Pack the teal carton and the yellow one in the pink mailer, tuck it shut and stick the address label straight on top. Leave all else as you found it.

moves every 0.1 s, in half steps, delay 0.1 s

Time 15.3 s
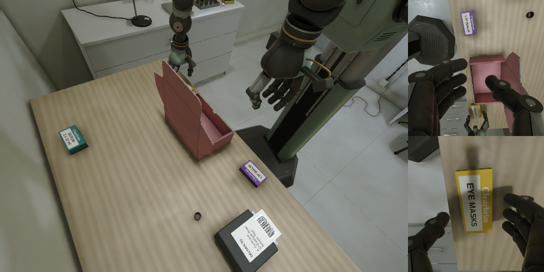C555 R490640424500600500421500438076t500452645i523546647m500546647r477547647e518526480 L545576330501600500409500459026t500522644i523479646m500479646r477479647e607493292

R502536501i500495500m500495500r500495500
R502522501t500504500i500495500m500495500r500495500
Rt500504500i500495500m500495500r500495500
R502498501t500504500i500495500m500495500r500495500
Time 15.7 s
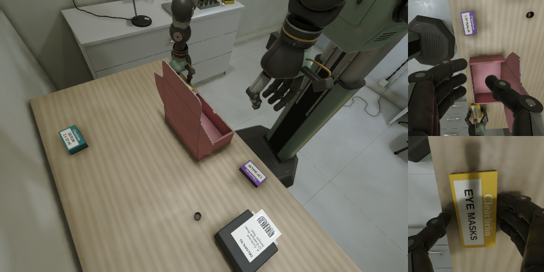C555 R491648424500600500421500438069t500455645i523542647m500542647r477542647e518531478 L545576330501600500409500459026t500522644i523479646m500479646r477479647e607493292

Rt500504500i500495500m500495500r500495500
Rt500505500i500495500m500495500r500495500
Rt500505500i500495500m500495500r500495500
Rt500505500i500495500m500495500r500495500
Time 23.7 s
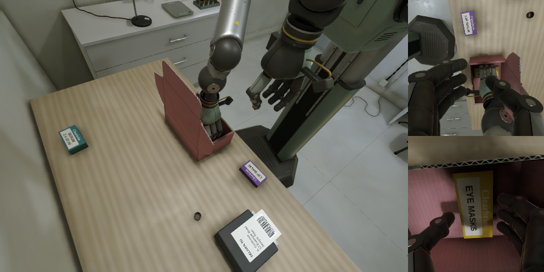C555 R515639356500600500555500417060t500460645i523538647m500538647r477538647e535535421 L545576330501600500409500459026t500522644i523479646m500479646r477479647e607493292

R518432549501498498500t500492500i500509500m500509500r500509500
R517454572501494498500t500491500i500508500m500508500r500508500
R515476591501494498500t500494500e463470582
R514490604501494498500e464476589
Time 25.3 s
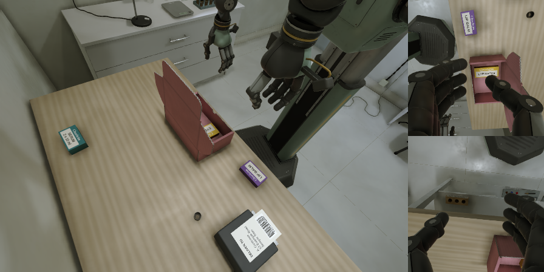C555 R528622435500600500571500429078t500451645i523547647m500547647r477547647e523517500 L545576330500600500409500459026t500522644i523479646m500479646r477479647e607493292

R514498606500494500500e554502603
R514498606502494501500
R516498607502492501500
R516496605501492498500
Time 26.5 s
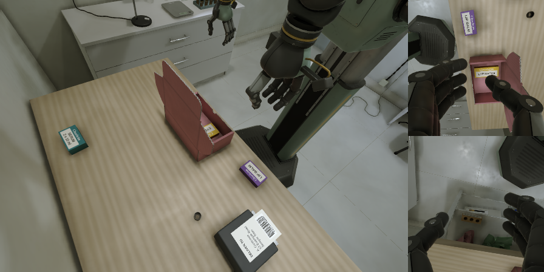C555 R534622482500600500578500438079t500451645i523547647m500547647r477547647e558527546 L545576330501600500409500459026t500522644i523479646m500479646r477479647e607493292

hold
hold
R502498496
hold
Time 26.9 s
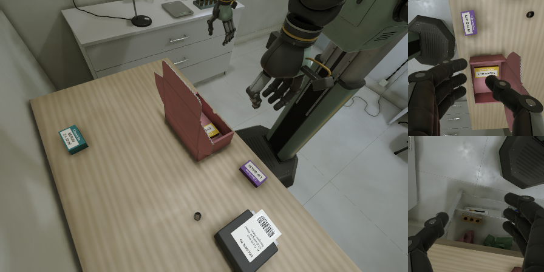C555 R534622482500600500578500438079t500451645i523547647m500547647r477547647e558527546 L545576330501600500409500459026t500522644i523479646m500479646r477479647e607493292

hold
hold
hold
B501497505
B502491513
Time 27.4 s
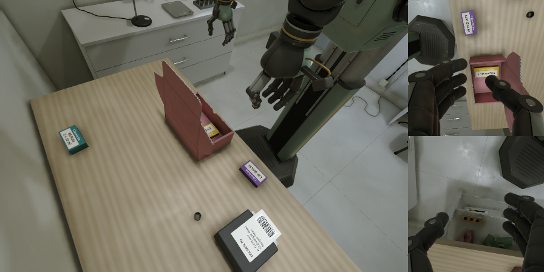C555 R534622482500600500578500438079t500451645i523547647m500547647r477547647e557527546 L545576330501600500409500459026t500522644i523479646m500479646r477479647e607493292

B504485523
B505480533
B507474541
B509469549
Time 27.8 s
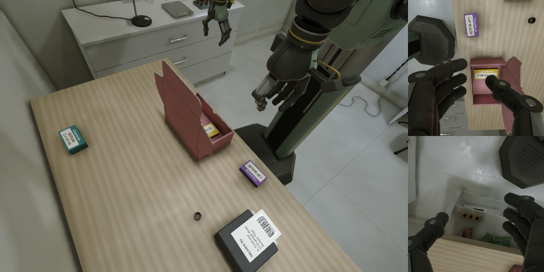C555 R527622480500600500582500443079t500451645i523547647m500547647r477547647e546527545 L548576329500600500412500453026t500522644i523479646m500479646r477479647e612493295

B511464557
B512460564
B513457568
B514455573
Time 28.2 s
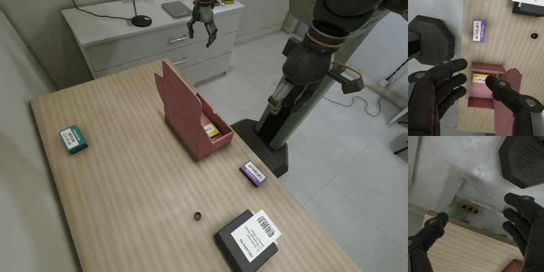C555 R509622473500600500591500458079t500451645i523547647m500547647r477547647e517527540 L556576327501600500421500439026t500522644i523479646m500479646r477479647e624493305

B515453576
B515451579
B515451579
B516451579
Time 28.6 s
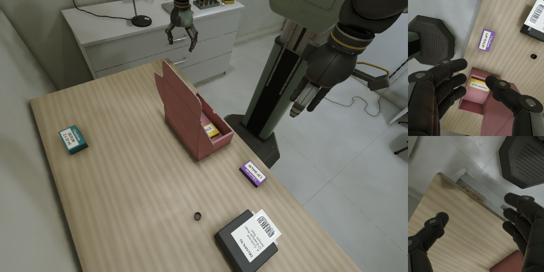C555 R487622458500600500598500480079t500451645i523547647m500547647r477547647e479527526 L566576328501600500437500422026t500522644i523479646m500479646r477479647e639493321

B515452578
B515453577
B514456571
B513458567
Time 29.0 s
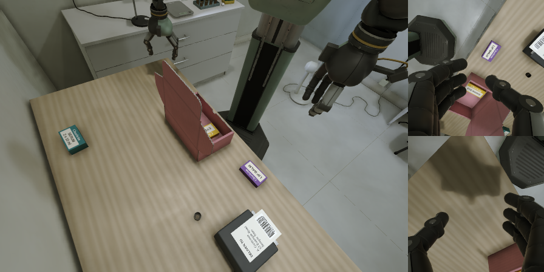C555 R469622438500600500600500504079t500451645i523547647m500547647r477547647e445527502 L577576330501600500457500410026t500522644i523479646m500479646r477479647e649493341

B511461563
B510465556
B509470548
B507475540
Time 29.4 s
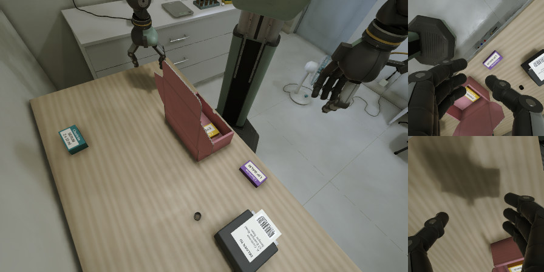C555 R458622419500600500597500523079t500451645i523547647m500547647r477547647e423527477 L585576334501600500475500403026t500522644i523479646m500479646r477479647e653493359

B505481531
B503486522
B502492512
hold
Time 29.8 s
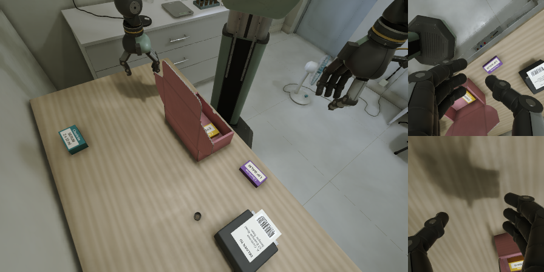C555 R454622409500600500595500532079t500451645i523547647m500547647r477547647e413527463 L588576336501600500485500401026t500522644i523479646m500479646r477479647e654493368

hold
hold
hold
hold
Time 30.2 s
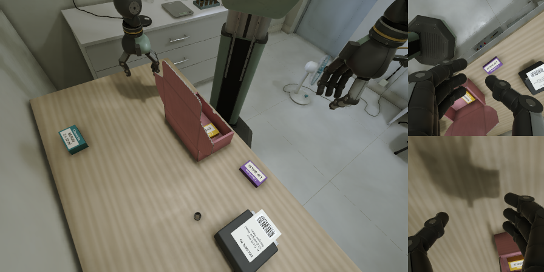C555 R454622408500600500594500533079t500451645i523547647m500547647r477547647e413527462 L589576337501600500486500401026t500522644i523479646m500479646r477479647e654493368

R491500490500498500500
R480502476500496500500
R464506457500494500500
R450508439500490500500
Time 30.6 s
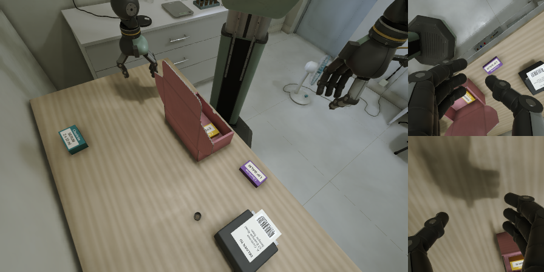C555 R452622405500600500594500534079t500451645i523547647m500547647r477547647e413527461 L589576337501600500486500401026t500522644i523479646m500479646r477479647e654493368

R443510430500488500500
R439510428499488502500
R438508426497488501500
R438508426498488499500
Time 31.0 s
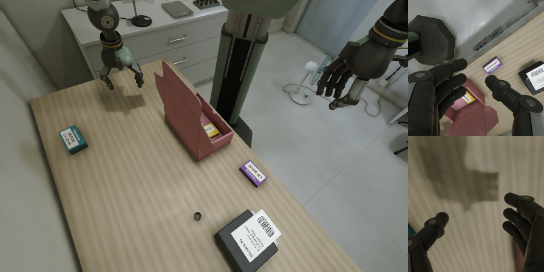C555 R438625389500600501590500543079t500451645i523547647m500547647r477547647e414524450 L589576337501600500486500401026t500522644i523479646m500479646r477479647e654493368

R438510426500488500500
R438510426499488502500
R439510428497490501500
R437510428497490501500
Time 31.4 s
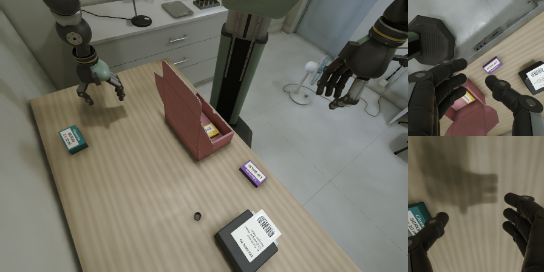C555 R423627372500600501586499551079t500451645i523547647m500547647r477547647e417524436 L589576337501600500486500401026t500522644i523479646m500479646r477479647e654493368

R437508428499488502500
R438508426499488502500e538522416
R441508429499488502500
R445510435499490502500
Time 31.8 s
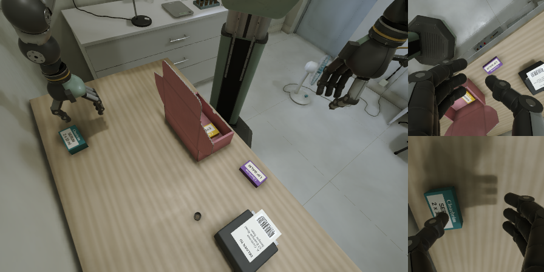C555 R411629357501600501582499557079t500451645i523547647m500547647r477547647e422526423 L589576337501600500486500401026t500522644i523479646m500479646r477479647e654493368

R458504450497492501500
R474500469
R488498488499498502500
hold
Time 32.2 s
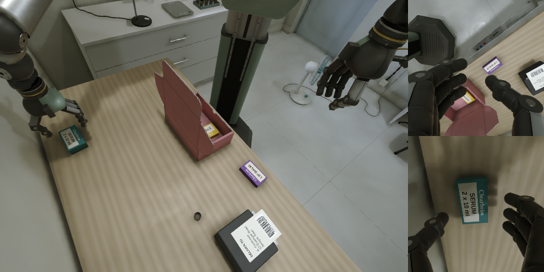C555 R401631346501600500578499562079t500451645i523547647m500547647r477547647e432531409 L589576336501600500486500401026t500522644i523479646m500479646r477479647e654493368

hold
hold
R502506501t500501500i500499500m500499500r500499500
R502514501
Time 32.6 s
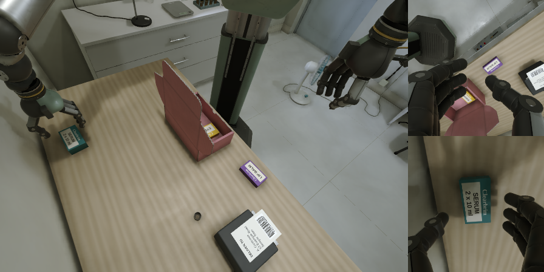C555 R401631345500600500578500563079t500451645i523547647m500547647r477547647e433532408 L589576337501600500486500401026t500522644i523479646m500479646r477479647e654493368

R504524500
R503532499
R502538501
R504538502t500501500i500499500m500499500r500499500
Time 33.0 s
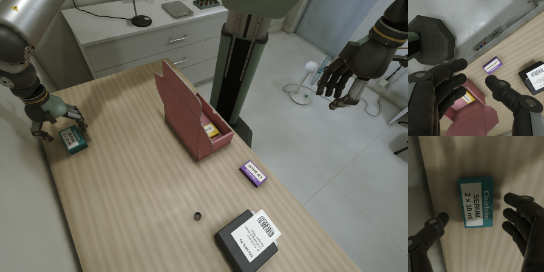C555 R401637345500600500578499563077t500452645i523547647m500547647r477547647e434535406 L589576337501600500486500401026t500522644i523479646m500479646r477479647e654493368

R503536503t500504500i500496500m500496500r500496500
R503532503
R503520503t500504500i500496500m500495500r500495500
Rt500503500i500496500m500495500r500495500
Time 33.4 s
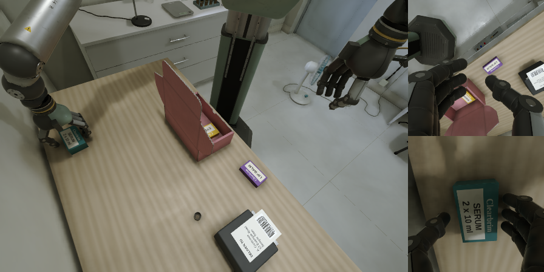C555 R401645344500600500578499563072t500454645i523544647m500544647r477544647e437542404 L589576337501600500486500401026t500522644i523479646m500479646r477479647e654493368

Rt500504500i500495500m500495500r500495500
Rt500505500i500495500m500495500r500495500
Ri500495500m500495500r500495500
Rt500505500i500495500m500495500r500495500
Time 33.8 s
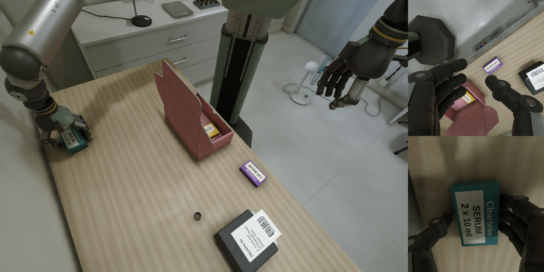C555 R401646345500600500578500563063t500458645i523539647m500538647r477538647e437542404 L589576337501600500486500401026t500522644i523479646m500479646r477479647e654493369

Rt500505500i500495500m500495500r500495500
Rt500505500i500495500m500495500r500495500
Rt500505500i500494500m500495500r500494500
Rt500501500i500499500m500499500r500499500
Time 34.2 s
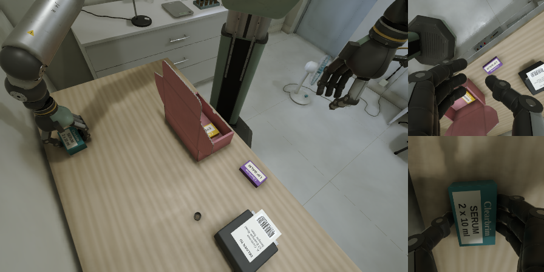C555 R401646344500600500578500563054t500462645i523534647m500533647r477533647e437542404 L589576337501600500486500401026t500522644i523479646m500479646r477479647e654493368

Rt500507499i500497499m500497499r500497499
Rt500512498i500495499m500495499r500495499
Rt500515497i500493498m500493498r500493498
hold
Rt500515497i500492498m500492498r500492498
Rr500493499
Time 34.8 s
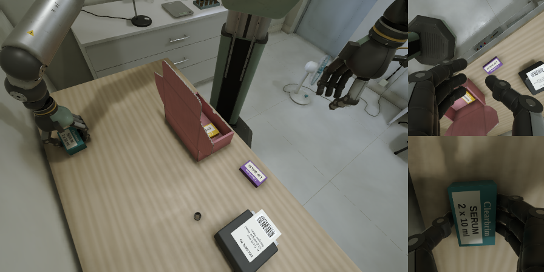C555 R401646344500600500578500563051t500463645i523533646m500532646r477532646e437542404 L589576337501600500486500401026t500522644i523479646m500479646r477479647e654493368

Ri500493499m500493499
R503496503
hold
R503494503
hold
R503496503
hold
R503488503
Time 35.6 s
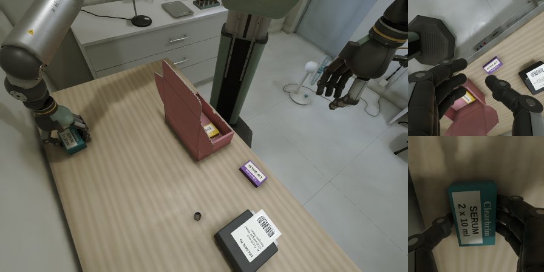C555 R401646345500600500578500563051t500464645i523533647m500532646r477532647e437542404 L589576337501600500486500401026t500522644i523479646m500479646r477479647e654493368

R503476503
R506458507500502500500
R511444511500504500500
R518440523500508500500
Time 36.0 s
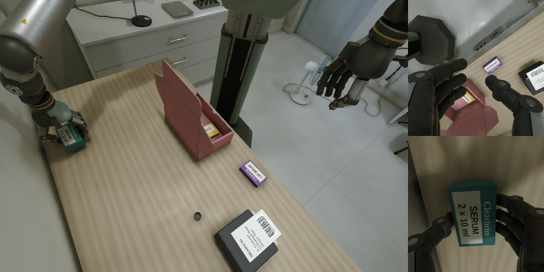C555 R402640345500600500579500562051t500464645i523533647m500532646r477532647e435538406 L589576337501600500486500401026t500522644i523479646m500479646r477479647e654493369

R528450540500514500500
R541464557500522500500
R553476570500526500500
R558484579500530500500
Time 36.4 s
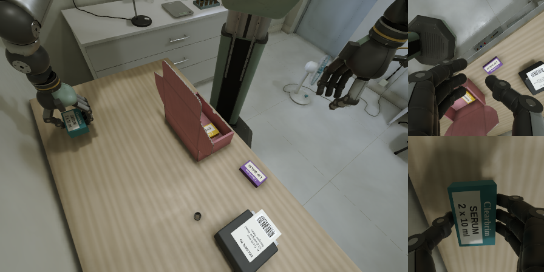C555 R409631354500600500586500551051t500464645i523533647m500532646r477532647e425530419 L589576337501600500486500401026t500522644i523479646m500479646r477479647e654493369

R560488584500532500500
R564488586501532498500
R564490586501534498500
R563490588501534498500
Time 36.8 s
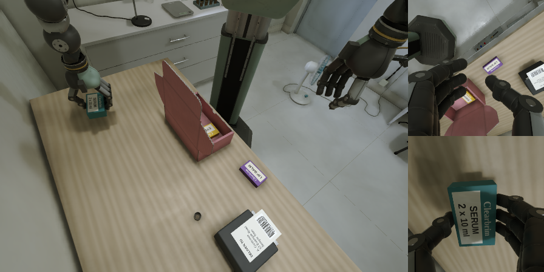C555 R422629373500600500596501529051t500464645i523533647m500532646r477532647e416529438 L589576337501600500486500401026t500522644i523479646m500479646r477479647e654493368

R565488586501534498500
R567486587502534501500
R569486584500532500500
R571486578501532498500
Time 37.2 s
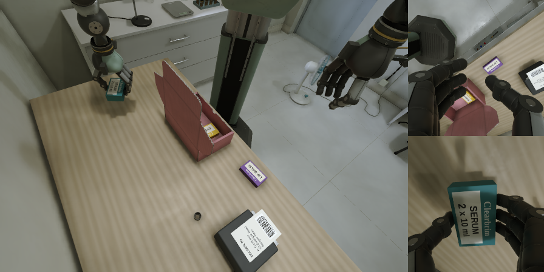C555 R438626393499600499600501501051t500464645i523533647m500532646r477532647e413531458 L589576337501600500486500401026t500522644i523479646m500479646r477479647e654493368

R577486574501534498500
R583486559500534500500e500494504 Le494500498
R593486548503534499500
R599484527503534499500
